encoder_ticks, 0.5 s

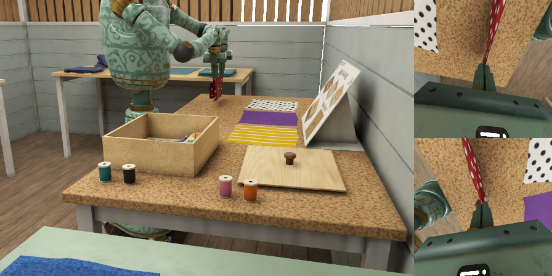R joints 54 -1 -69 91 98 -136 39, 376 64 950, 1 1 -100, 100 -1 1, 2. L joints 56 55 -70 120 101 -110 6, 377 245 950, 1 0 -100, -100 0 -1, 2. Torso joints 404. Base. Camera 765 -1806 1202, -21 93 -29, 97 22 0
2661,2031,1267,3079,3163,498,2488,2,2689,2675,1255,3411,3198,801,2116,2,404,0,0,2048

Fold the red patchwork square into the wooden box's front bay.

2777,2038,1247,3119,3339,448,2609,2,2795,2693,1255,3452,3338,722,2178,0,405,0,0,2048
